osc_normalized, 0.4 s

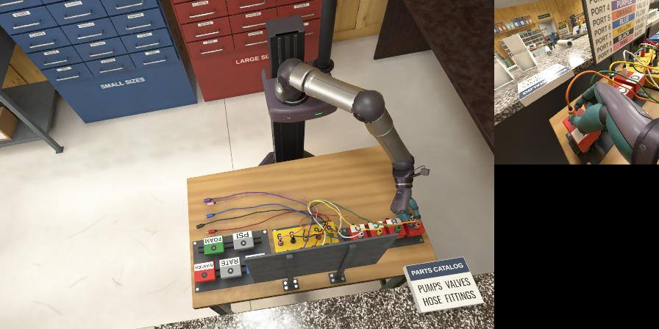R 613 359 115, 70 43 -58, 56 -82 7, 1, tips 17 36 124, 16 59 126, 6 45 63, -10 43 56, -22 42 51. Base. Camera 1012 -174 1408, -51 -4 -86, 12 99 -12

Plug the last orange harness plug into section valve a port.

[-0.007, -0.001, -0.048, -0.011, 0.000, -0.003, 1.00, 0.000, 0.000, 0.000, 0.000, 0.000, 0.000, 0.000, 0.000, 0.000, 0.000, 0.000, 0.000, 0.000, 0.000, 0.000, 0.000, 0.000, 0.000]
